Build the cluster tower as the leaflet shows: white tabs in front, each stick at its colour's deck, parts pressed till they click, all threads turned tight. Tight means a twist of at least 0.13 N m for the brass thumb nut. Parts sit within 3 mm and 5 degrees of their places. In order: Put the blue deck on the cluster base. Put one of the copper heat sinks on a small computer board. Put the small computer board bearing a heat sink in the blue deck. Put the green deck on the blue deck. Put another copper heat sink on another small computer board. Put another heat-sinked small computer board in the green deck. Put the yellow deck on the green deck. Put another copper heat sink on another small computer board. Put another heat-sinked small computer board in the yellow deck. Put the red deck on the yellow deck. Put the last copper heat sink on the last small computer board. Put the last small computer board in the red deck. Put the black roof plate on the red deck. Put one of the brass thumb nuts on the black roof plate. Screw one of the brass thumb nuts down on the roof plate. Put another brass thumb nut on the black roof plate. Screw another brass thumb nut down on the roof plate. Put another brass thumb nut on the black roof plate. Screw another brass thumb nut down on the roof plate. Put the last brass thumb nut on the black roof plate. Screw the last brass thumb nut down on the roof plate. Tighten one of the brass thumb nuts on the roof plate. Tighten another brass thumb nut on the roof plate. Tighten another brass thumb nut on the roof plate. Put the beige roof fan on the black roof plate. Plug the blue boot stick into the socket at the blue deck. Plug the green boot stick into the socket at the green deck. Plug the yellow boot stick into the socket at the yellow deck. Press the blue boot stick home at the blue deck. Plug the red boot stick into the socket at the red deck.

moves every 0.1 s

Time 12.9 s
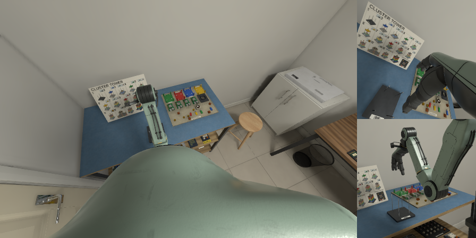C558 R455653366500600500480500598115t519487648i527625649m505626650r484626645e484659284

hold
Rm500498500
Ri497500500m500477498r500488501
Ri495500500m501448482r500451492
Ri493500499m502436455r502430465
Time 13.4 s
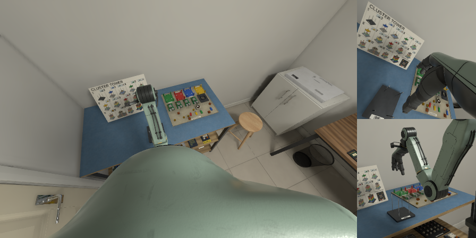C558 R455653366500600500480500598105t519487648i524625649m505597646r484606646e484659284

Rm502455450r503442438
Rm502481466r503474446
Rm501496487
Rm500499493r500500492
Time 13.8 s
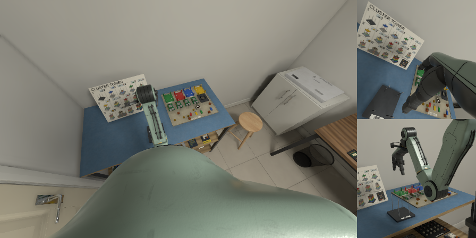C558 R455652366500600500480500598081t520487647i520621650m508552596r486548582e484659284

Ri500501500m500500494
R503500496501505501500t500503501i500497500
R506500490501512502500t500505501i500496500
R508500486501516502500t500504501i500495500
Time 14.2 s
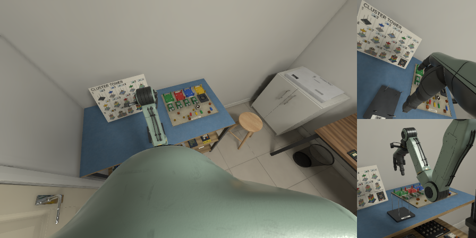C558 R456653364499600501488499599076t520490648i520617650m508553590r486548580e484660281

R509500485502517502500t500504500i500495500
R509501484502518503500t500505500i500495500
R510502484502518503500t500505500i500495500
R510503484502518503500t500505500i500495500
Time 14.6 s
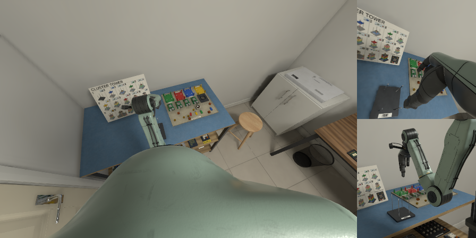C558 R460653359495600504512496599068t520495649i520612650m508552590r486548580e485663274

R509504485502518503500t500505500i500495500
R509505485502518503500t500505500i500495500
R510507484502517503500t500505500i500495500
R510509484502517503500t500505500i500495500
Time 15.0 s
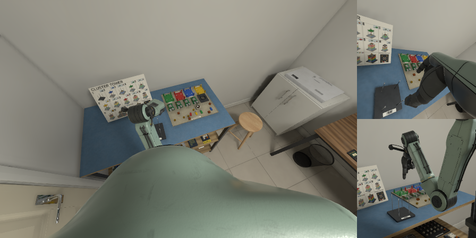C558 R464655351491599511542494591057t520502649i520604650m508552590r486548580e487665265

R510512483502518504500t500505500i500495500
R510516483502517505500t500505500i500495500
R510520483503517505500t500505500i500495500
R510528483504516506500t499505500i499495500
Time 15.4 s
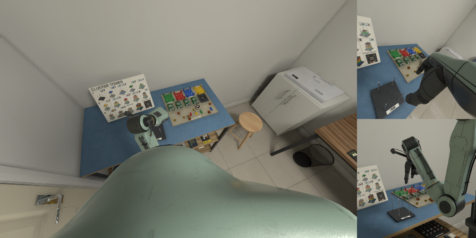C558 R469662344488598518565494576048t520509649i520598650m508552590r486548580e492667254

R510537483504514507500t499505500i499495500
R510544484505511508500t500505500i500495500
R510549485506509508500t500505500i500495500
R508545488505506507500t500505500i500495500
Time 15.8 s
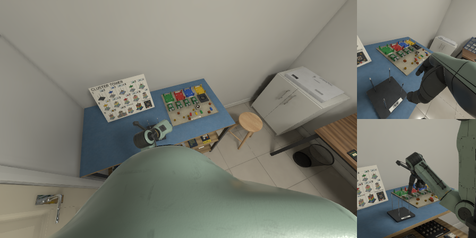C558 R472677338482595526577497564040t519514649i519593650m508552590r486548580e504667235

R504527493503503504500t500504500i500495500
Rt500504500i500495500
Rt500504500i500495500
Rt500504500i500495500
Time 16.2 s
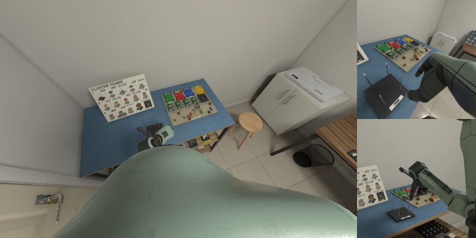C558 R474687336478593531580498560031t519520649i520586650m508552589r486548580e508666229

Rt500505500i500495500
Rt500505500i500494500
Rt500505500i500494500
Rt500505500i501494500
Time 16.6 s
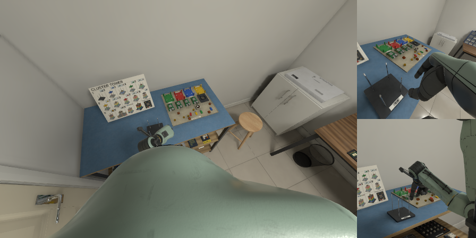C558 R474687336478593531580498560022t519525649i520580650m508552589r486548580e508666229

Rt500505500i501494500
Rt500505500i501494500
Rt500505500i500494500
Rt500505500i500494500
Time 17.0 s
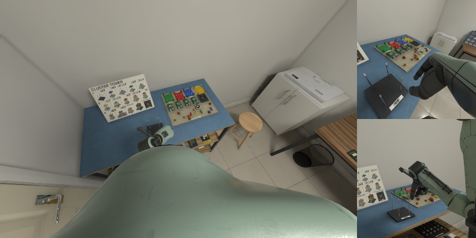C558 R474687336478593531580498560012t519531649i521572650m508552590r486548580e508666229

Rt500505500i501494500
Rt500505500i501494500
Rt500506500i501494500
Rt500506500i500495500
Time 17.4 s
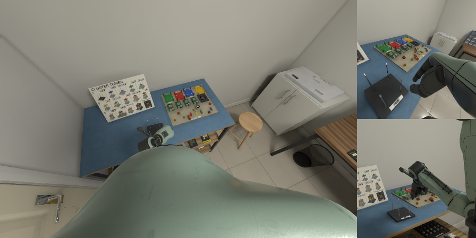C558 R474687336478593531580498560002t520538649i522565651m508552590r486548580e508666229

Rt500506500
R500506499498502499500t500506500
R500517498493507497500t500506500
R500527498490510495500t500506500
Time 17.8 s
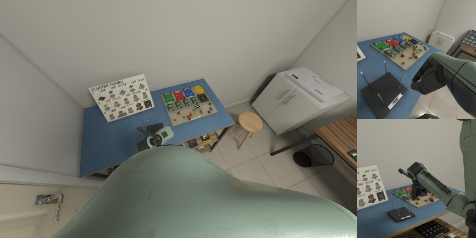C558 R474691335482594527582500557000t520545649i522562650m508552590r486548580e506666232

R500533499491510495500
R500536499493507496500t500508497i501492497m500500499r500500498
R501535499495504498500t500505498i501495498m500500496r500500496
R501533499i501495499
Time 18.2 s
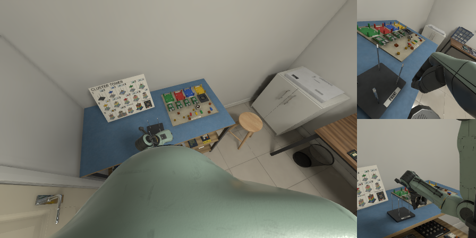C558 R475706334490598519588500547000t519547649i522562650m508552588r487548578e503667236

R500531499m500500496r500500496
R500523500m500500497r500501497
R500511500t501504499i501496499m500500497
Rr500501499
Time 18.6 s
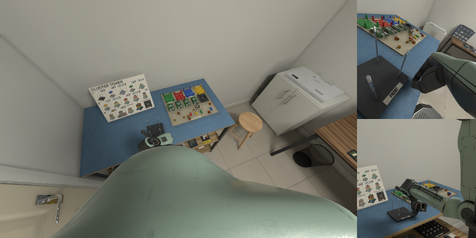C558 R475716334490598518588501547000t519547649i523562650m508553583r486549574e504667235

Rt500503499
R500499500r500500499
Ri500497499
hold
Ri500498499
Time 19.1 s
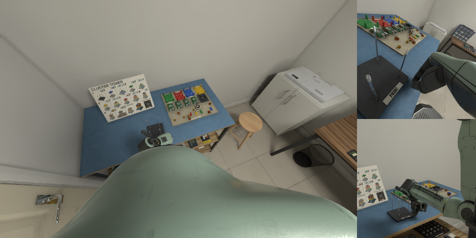C558 R475716334490598518588501547000t519546649i523561650m508552582r487549573e504667235

Rt500503499i500499500m500500501r500500501
Ri500501500m500500502r500500502
Rt500503499m500500504r500499503
Rt500504499r500499503
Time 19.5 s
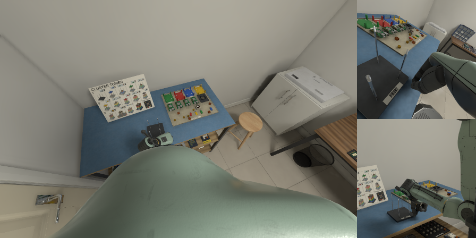C558 R475716334490598518588501547000t519545649i523560650m508552586r487549576e504667235

Rt500504499
Rt500504499m500500501r500500502
Rm500500501
Rt500503499i500502501
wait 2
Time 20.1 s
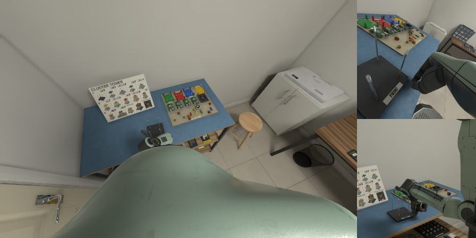C558 R475716334490598518588501547000t519546649i523561650m508552587r487548578e504667235

Rt500505498i500499499m500500499r500500499
Rm500500497r500501497
R499505501
R497512502500500499500t500504499i500501500
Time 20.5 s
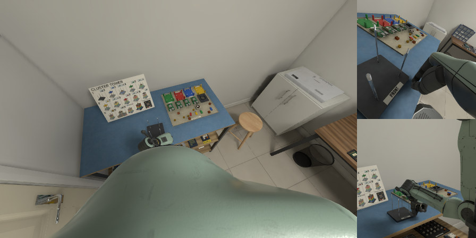C558 R474717335490598518588500547000t519545649i523560650m508552585r486549575e504667235

R496514503
R497513505
R498509507i500502500
R499505509
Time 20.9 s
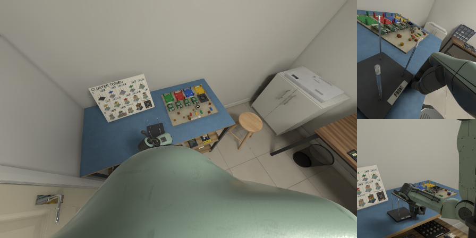C558 R473722337491598518588500547000t517545649i523560650m508552584r486549575e502667238

R500504512t502508497i501498499m500500501r500500501
R501504514t504514495i502492496m500500499r500500499
R501504518t505523491i503486493m500500497r500500497
R500504520t506526490i504483491m500500496
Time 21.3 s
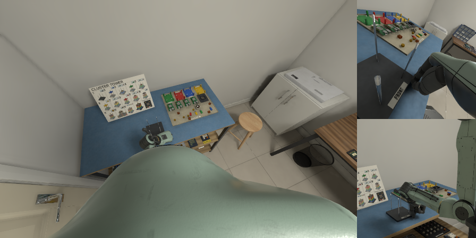C558 R474722342490598517588500547000t515548647i528553647m508552583r486549573e500668241

R499503520t505525490m500500496r500501497
R499502518t507519492i501491494m500500496r500501497
R499502517t508509497i502500500m500500496r500501497
R499501518t507499500i501507503m500500497r500501497
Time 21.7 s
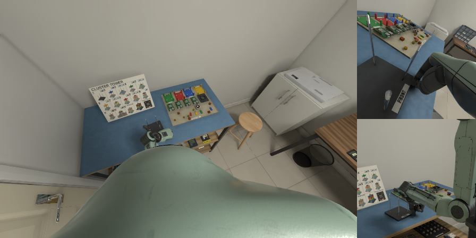C558 R474722348491598517588500547000t511555644i525550645m508553577r486551569e498668245

R498501519t507493503i501513505m500501497r500501497
R497501520m500501500r500500499
R496501518t505494502m500500503r500499502
R495502518t506499500i501507503m500500504r500499503
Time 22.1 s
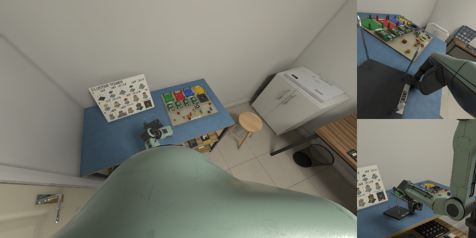C558 R474722353491598517588500547000t511553644i526553646m508553578r486550569e495668249

R495502518t505495502i501511505
R494501519t505494502m500500502r500500502
R493501519t504494502m500500502r500499502
R493501519
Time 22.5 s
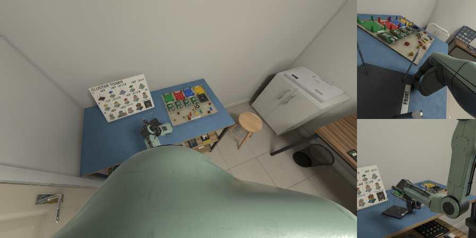C558 R473722358491598518588500547000t512550645i526555648m508553581r486550572e493667254

R493501519i501509503m500500501r500500501
R493502518i501508502r500500501
R492502518t504505499i501500499m500499501
R491502518t505515495i502488494
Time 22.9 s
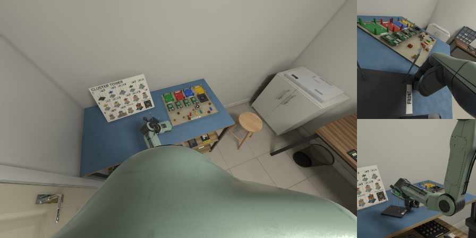C558 R471722363491598518588500547000t514548645i526558649m508553582r486550573e490667259

R492502515t506522492i503481490m500500498r500501498
Rt506520493i500483491m500500496r500501497
R498497501t506515495r500501497
R505491496t510514496i504486493m500501497r500501497
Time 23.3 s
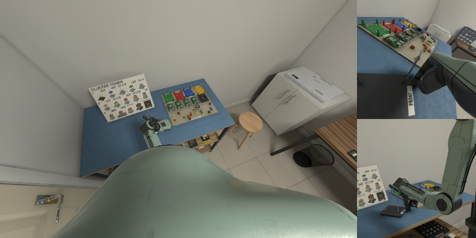C558 R471722365491598518588500547000t511558643i524553647m508553579r486551570e490666260

R507482496t510514496i504485493
R506474497m500501498r500501498
R503472498
R502474498t511514495i504484492
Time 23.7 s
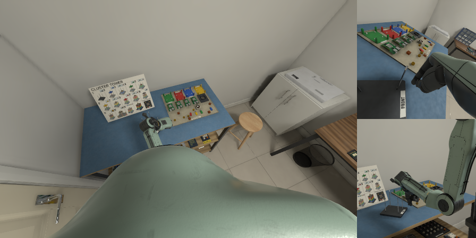C558 R473711364490598518588500547000t510559644i524553647m508554577r486552567e491667258

R501483498t511515495i503484492m500500499
Rt510513495i504485493
R500499500t509506498i503492497m500501497r500501497
R500500501t508498501i502500500
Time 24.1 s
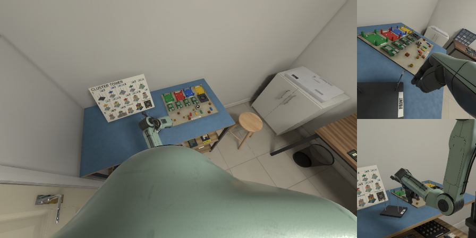C558 R473708364490598518588500547000t512558644i527553648m508555575r486553566e491667259

Rt507490504i500508503m500499501r500499501
Rt504492503m500498506r500498506
Ri499507502m500498508r500497508
Rt505495502m500499507r500498507
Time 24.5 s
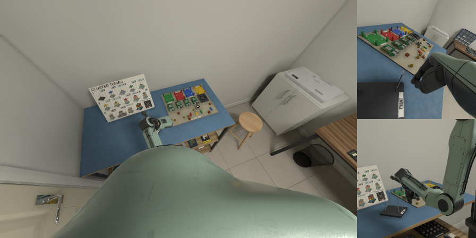C558 R473708364491598518588500547000t512554645i525555648m508553581r487550572e491667259

Ri501506502m500500505r500499505
Rt504495501m500500503
hold
Rt504496501i501506502
Rm500500499r500500499
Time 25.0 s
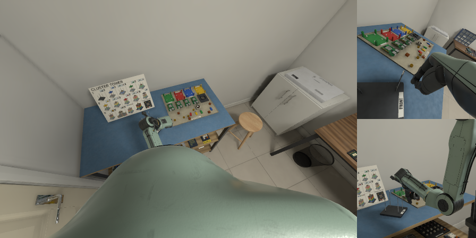C558 R473708364491598518588500547000t512554644i526554648m508553585r487549576e491667259

R500492500t503496501i501507502m500500498r500500498
R500478500
R506469505501500500500t503492502i502510503
R517470513501501500500t500476504i501525506m500500502r500500502
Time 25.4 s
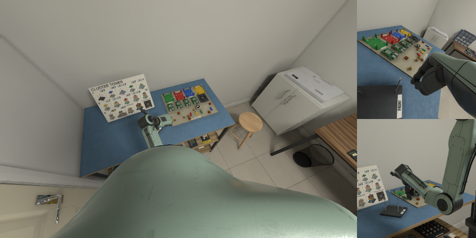C558 R474700365490598519588499547000t512552644i527554648m508553583r487549574e490666260

R529477522502501501500t501460503i501544506m500500505r500499505
R537485529503501502500t502461501i497545502m500500506r500499506
R541491532504502502500t503475500i498531499
R542492534504503501500t503489500i496518498
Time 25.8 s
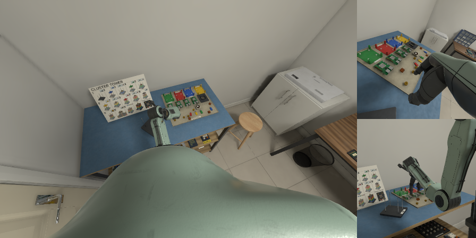C558 R489692376488597523589500545047t515509648i525597654m508552589r487548580e491665267

R541492534504502501500t502498500i496513497
R539491535504502501500t502500500i496510497
R538491537505502501500i497507497
R536492540505502501500
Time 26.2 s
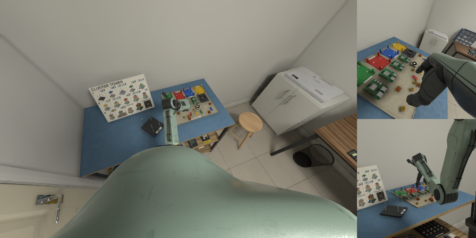C558 R504689390487595527590500543053t517507648i521605653m508553589r487548580e495662278

R533492542504503501500t501501501
R530491544504503501500i500497499
R527491545505502501500i500496499
R524492547505502501500t501501500i499497499
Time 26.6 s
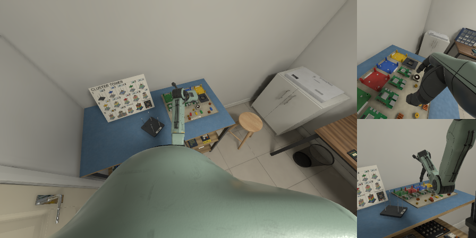C558 R520685412485593534592500540052t518508649i520605651m508553589r487548580e499655293

R521492548505502501500
R519491550505502502500t501500500
R518492548504502502500
R516492544504502501500
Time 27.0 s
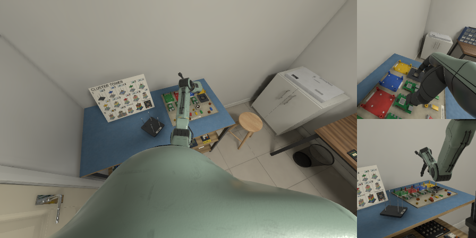C558 R529681433484591539593501537051t519508649i519604650m508553589r487548580e503643311

R514493541504502501500
R512494536504502501500
R509495528
R504497515502501500500
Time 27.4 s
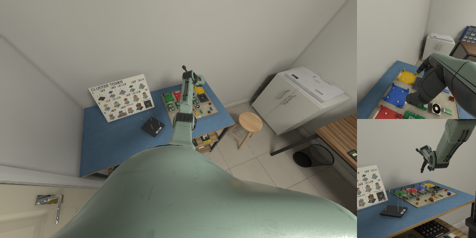C558 R534678449483589543594500535052t519508649i519604650m508553589r487548580e507629324

hold
hold
hold
hold
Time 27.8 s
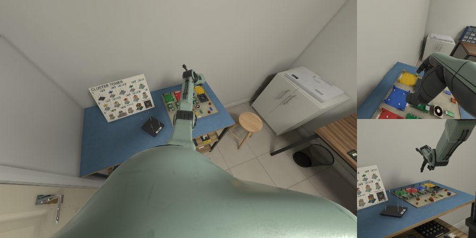C558 R535678450484588544594500535052t519508649i519604650m508553589r487548580e507628325

hold
R500501501
hold
hold
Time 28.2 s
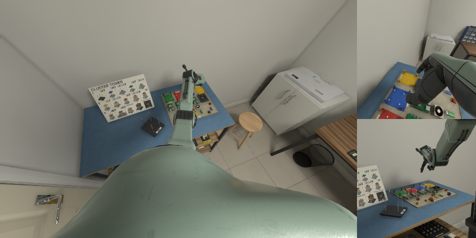C558 R535678450484588544594500535052t519508649i519604650m508553589r487548580e507628325

hold
B505500505
B516500516
B530501530
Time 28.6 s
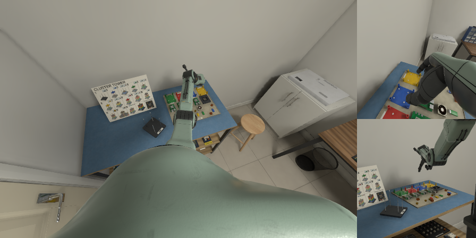C558 R534677451483588545594500535052t519508649i519604650m508553589r487548580e507628325

R496504505 B539501539
B540501539
B532501532
B519501520
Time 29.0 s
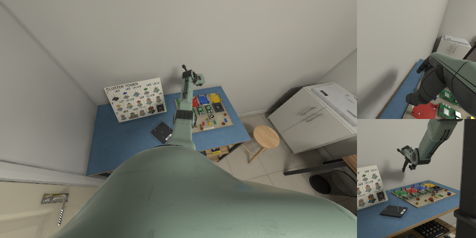C558 R534680449484588544594500535052t519508649i519604650m508553589r487548580e508627322

hold
R504494494
R503498497
hold
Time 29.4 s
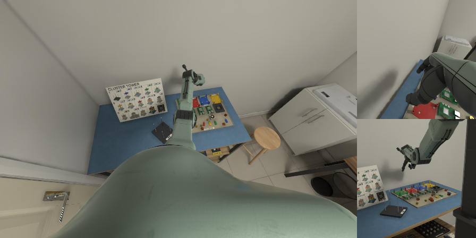C558 R534678451484588545594500535052t519508649i519604650m508553589r487548580e506628326

R498503503
hold
hold
hold
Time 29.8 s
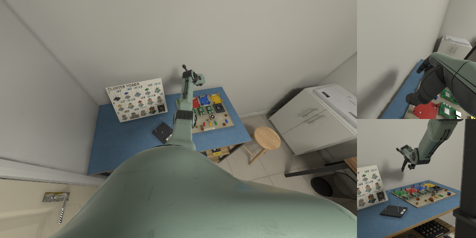C558 R534678450484588544594500535052t519508649i519604650m508553589r487548580e507628326

hold
hold
R499502501
R500506500e500506500
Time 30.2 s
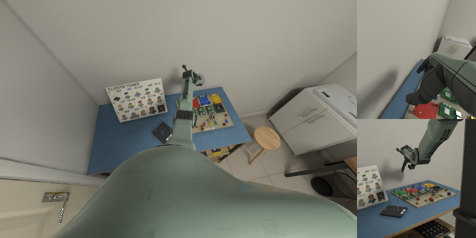C558 R534679450484588544594500535052t519508649i519604650m508553589r487548580e507627325

R500512499e500514500
R500520499e500519500
R500525501e500519500
R500525501e500520500
